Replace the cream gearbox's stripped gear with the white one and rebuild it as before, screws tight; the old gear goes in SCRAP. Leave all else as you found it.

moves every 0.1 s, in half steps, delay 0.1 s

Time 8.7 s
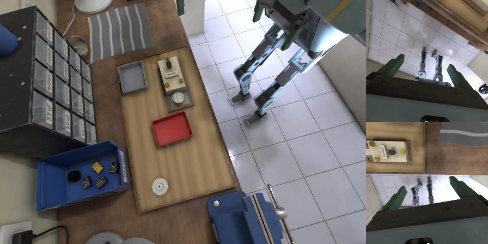C569 R483610399501600500453500588110e489566474 L552601350500600501452499588110e592566286

hold
B501502505
B505507517
B510513533
B514519547
B516524558
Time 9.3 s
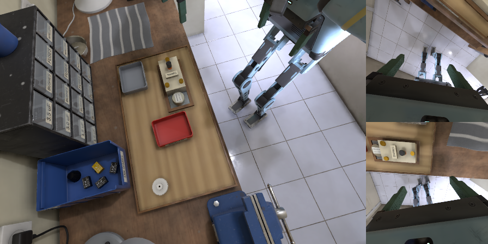C569 R485610376501600500443500582110e483566457 L559601336500600500443500582110e603566279

B518527565
B519527567
B518526565
B516524559
B513520548
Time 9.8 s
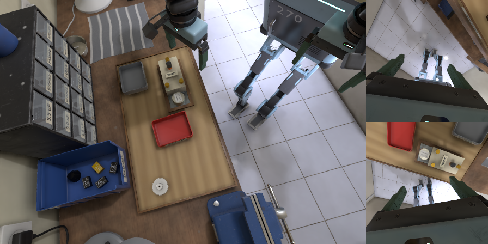C569 R498610330501600501425500566110e477566407 L580601309500600501425499566110e637566264

B510514534
B505507518
hold
hold
hold
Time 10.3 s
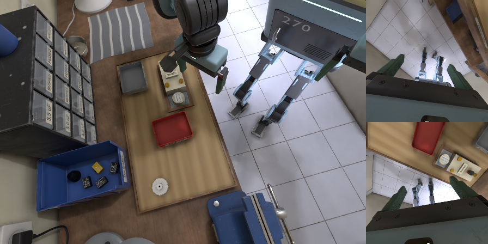C569 R502610322501600501422500563110e478566394 L585601305500600501422499562110e647566261

hold
hold
hold
hold
R489490517500522500500
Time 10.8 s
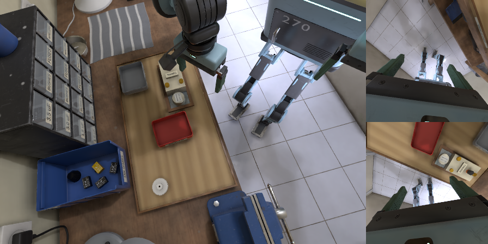C569 R502610322501600501422500563110e478566394 L585601305500600501422500562110e647566261

R476482535500548500500
R462484559500572500500
R451492576500588500500e483498585
R444498583500596500500e486500592
R446500584500596500500e490506593
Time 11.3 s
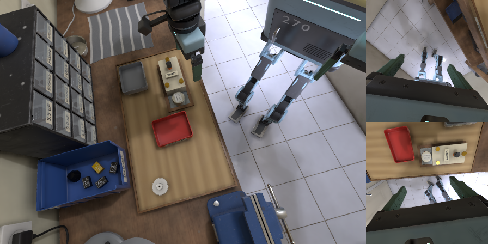C569 R490607341500600500490500599110e474565412 L585601305500600501422499562110e647566261

R447502582500596500500
R448510581500596500500
R452532571500596500500
R460558560500598500500e501532566
R475578536500596500500
